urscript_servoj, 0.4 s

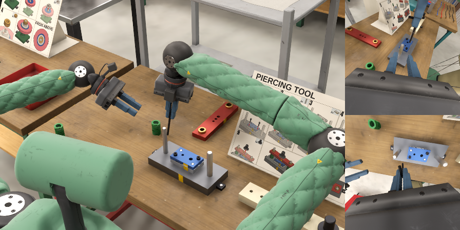R joints 99 16 -79 100 -76 94 74, 663 163 216, -5 13 -99, 22 -97 -14, 5. L joints 85 78 -76 119 -45 52 -49, 659 298 191, 18 -85 -50, -98 -20 0, 26. Torso joints 544. Camera -406 -551 1149, 67 45 -59, 52 -85 -4
servoj([1.7229, 0.2744, -1.3776, 1.7418, -1.3266, 1.6382, 1.2849]) # right
rq_move(243) # right
servoj([1.4839, 1.3681, -1.3329, 2.0783, -0.7910, 0.9131, -0.8635]) # left
rq_move(195) # left
set_torso([0.544])

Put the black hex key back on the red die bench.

servoj([1.6329, 0.2424, -1.2981, 1.7018, -1.3318, 1.4346, 1.3583]) # right
rq_move(255) # right
